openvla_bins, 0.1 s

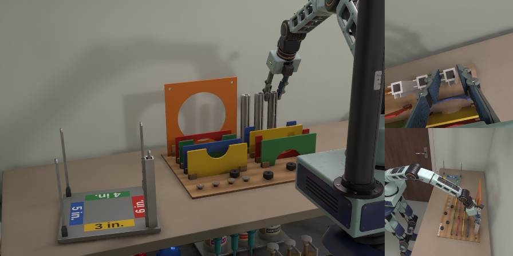R 289 -122 1837, -13 68 72, 95 -12 29, 37. Base. Camera 696, -2 -94 -33

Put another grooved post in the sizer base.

128 129 128 128 128 128 1 128 128 128
